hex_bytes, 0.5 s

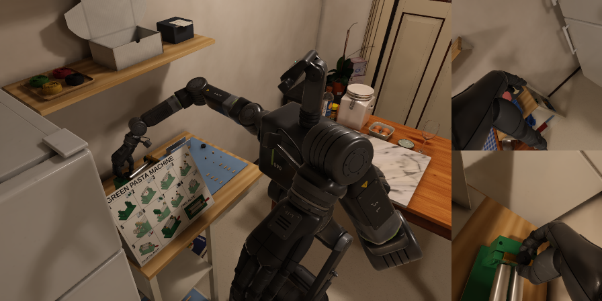R -451 947 1076, -1 100 1, -73 0 -68, 19, tips 15 29 125, 23 63 126, 6 62 125, -10 41 62, -22 41 56. L 56 468 296, 0 100 0, 77 0 63, 96, tips 15 12 123, 21 -106 124, 4 -106 125, -13 -107 122, -28 -104 102. Base. Camera 1090, -1 61 79, 100 2 0

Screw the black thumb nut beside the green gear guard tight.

800800800800800800C3182873A8237F289D8187AF860823800800800800800800800800800800800800000800800800800800800800800800800800800800800800800800800
